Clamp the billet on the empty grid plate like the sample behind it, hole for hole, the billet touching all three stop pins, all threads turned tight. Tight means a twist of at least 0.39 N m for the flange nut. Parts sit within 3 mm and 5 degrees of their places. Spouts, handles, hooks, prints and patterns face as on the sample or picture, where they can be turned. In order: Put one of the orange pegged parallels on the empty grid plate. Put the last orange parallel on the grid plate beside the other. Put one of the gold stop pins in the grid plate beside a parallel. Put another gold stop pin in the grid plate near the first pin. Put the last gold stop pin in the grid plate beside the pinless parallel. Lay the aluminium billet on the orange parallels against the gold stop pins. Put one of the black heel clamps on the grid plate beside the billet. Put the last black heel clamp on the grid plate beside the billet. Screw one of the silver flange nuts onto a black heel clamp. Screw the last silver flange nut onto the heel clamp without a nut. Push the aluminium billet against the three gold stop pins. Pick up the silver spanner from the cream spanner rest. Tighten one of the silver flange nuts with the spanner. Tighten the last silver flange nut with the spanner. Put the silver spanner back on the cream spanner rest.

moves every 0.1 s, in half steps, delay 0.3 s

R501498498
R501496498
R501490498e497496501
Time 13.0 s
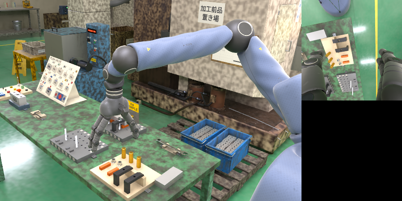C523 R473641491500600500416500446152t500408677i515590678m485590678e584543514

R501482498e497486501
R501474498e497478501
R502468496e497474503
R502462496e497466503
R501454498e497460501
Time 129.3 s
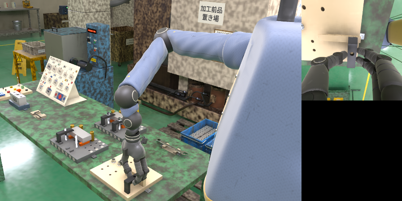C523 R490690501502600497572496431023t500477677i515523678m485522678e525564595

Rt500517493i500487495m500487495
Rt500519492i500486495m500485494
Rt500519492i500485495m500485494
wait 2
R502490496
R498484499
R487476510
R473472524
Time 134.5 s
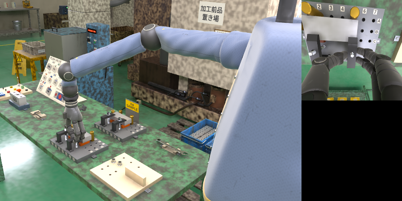C523 R411689577502600498572497431022t500477677i515522678m485521678e510558583

Rt500496500i500503500
hold
hold
hold
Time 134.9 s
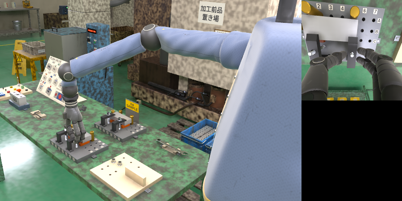C523 R411690577503600498572496431030t500473677i515526678m485526678e510559583

R502492496
R502486496
R501476498
R501468498
R507460494500494500500
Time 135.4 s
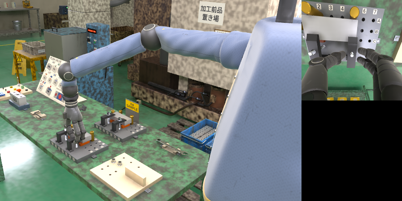C523 R411689577502600498572497431033t500471677i515527678m485527678e510558583

R515454489500486500500
R526458483498478499500t500505500i500495500m500495500
R538470475499470497500
R547480469499464497500t500505500i500495500m500495500e516472513
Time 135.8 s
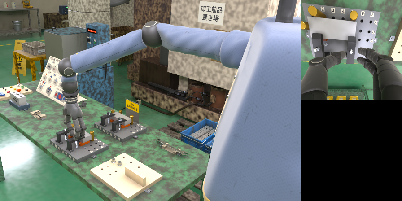C523 R412683576502600498574497433033t500471677i515527678m485527678e511555585

R551490469499464497500t500502500i500499500m500498500
R551494469497464497500t500508497i500494498m500494498
R553502465497462497500t500504499i500497499m500497499
R552502467499462497500t500509497i500493498m500493498
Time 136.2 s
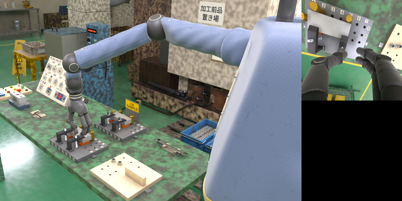C523 R420677572504600498587496451023t500476677i515522678m485522678e516548588

R551504469499462497500t500500501i500500501m500499500
R550504466499462497500t500506498i500495499m500495499
R550506468499464497500t500495502i500503501m500503501
R551510469500464496500t500495502i500503501e506490502
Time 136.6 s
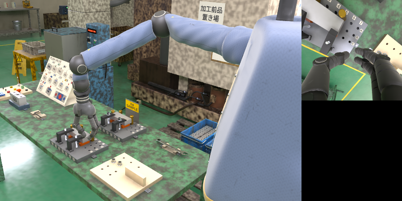C523 R431678565506600499597494477011t500484674i515517676m485517677e521545592

R552512467500462496500
R548510466499462497500m500502501
R550510468499464497500
R550514468499464497500
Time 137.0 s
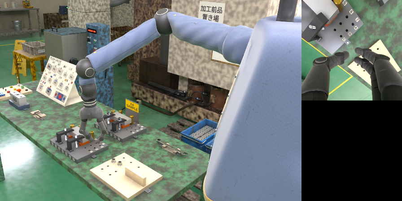C523 R441681559508600500600492503016t500480676i515519677m485518677e524542594

R550516468499462497500
R550516468501462498500
R550516468502464496500
R549518470502464496500
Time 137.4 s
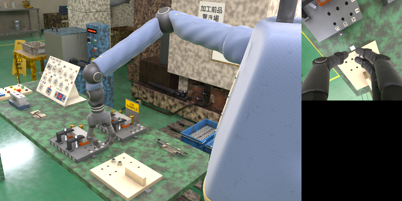C523 R452684553509600503595491530018t500479677i515519678m485520678e526541595

R547520469501462498500e508526507
R547522469501464498500e511534511
R545526473501466498500e511540511
R535524477501474498500e511540511
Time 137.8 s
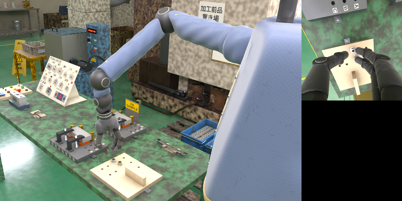C523 R462688548509599506583489554018t500479677i515519678m485520678e526541595

R524524484501486498500e513546512
R511514489e510536508
Re505520504
R502498496
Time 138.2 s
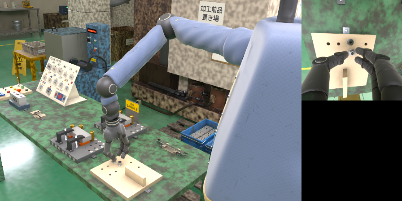C523 R470693543508599509570488571018t500479677i515519678m485520678e528548597

hold
hold
hold
R503504497
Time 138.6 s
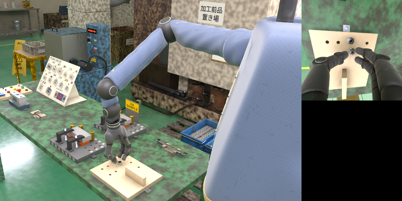C523 R471695542509599509569488571018t500479677i515519678m485520678e529552598

R505514498
R505520498
R501518498
R499514497
R502510496
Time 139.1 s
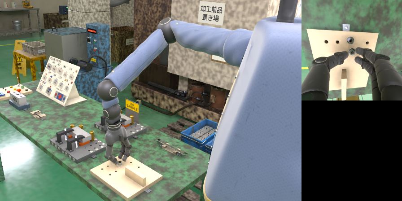C523 R471697542509599509569488571018t500479677i515519678m485520678e529553598

hold
Rt500498501
R503504499t500503501i500496500m500495500
hold
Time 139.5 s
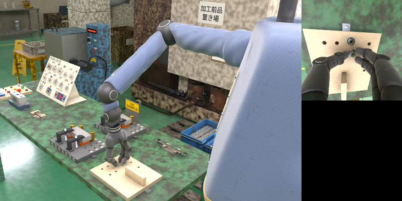C523 R471700542508599509569488571017t500480676i515519678m485520678e528555598

Rt500503501i500495500m500495500
Rt500504500i500495500m500495500
Rt500504500i500495500m500495500
Rt500499500i500495500m500495500
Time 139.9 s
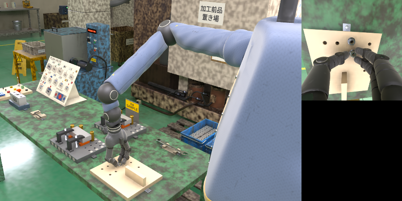C523 R471700542508599508569488571012t500483676i515517678m485517678e529555598

Ri500495500m500500499
Ri500494499m500501499
Rt500501500i500498499m500497499
Rt500505499i500497498m500494499
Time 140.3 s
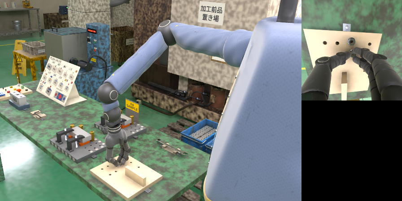C523 R471700542508599508569488571005t500485676i515513679m485513679e529555598

Rt500507498i500495497m500493498
hold
hold
hold
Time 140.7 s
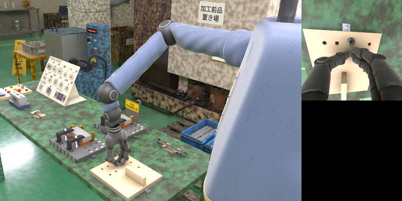C523 R471700542508599509569488571005t500484676i515511678m485512678e529555598

R504498500
R503490499
R495474502500498500500
R482456508500496500500
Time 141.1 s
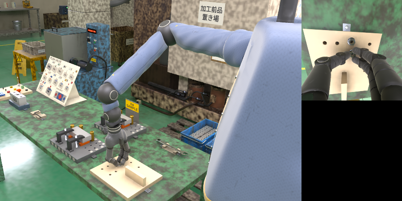C523 R471700542508599508569488571003t500485676i515511678m485511678e529555598

R457446526500490500500e495462496
R435444543500484500500e489456491
R417450555501480498500
R412458557501480498500
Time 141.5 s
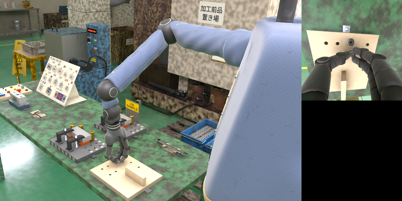C523 R470696543508599508568488572004t500485676i515511678m485511678e529553598

R410464558500480500500
R411468561501480503500
R411474559501478503500
R411476561502478501500e459492468
